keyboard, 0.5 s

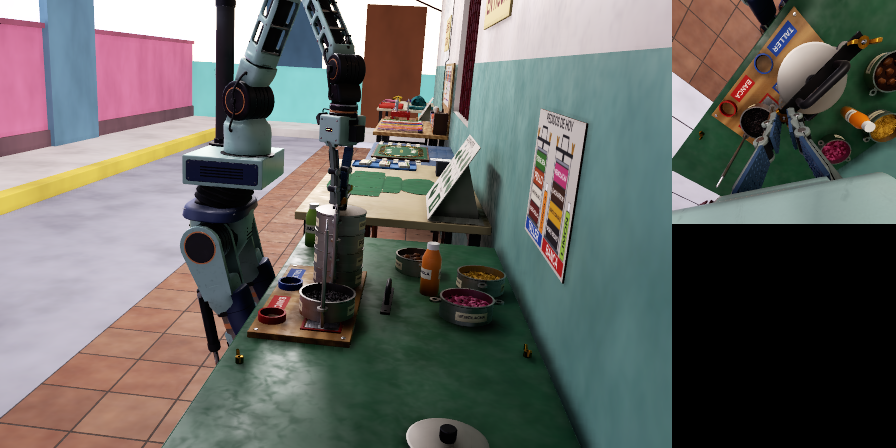R 22 292 1403, 0 100 1, 63 -1 78, 13. Base. Camera 548, 1 25 97, 100 -5 0

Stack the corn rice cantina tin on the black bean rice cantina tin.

> r6 z11
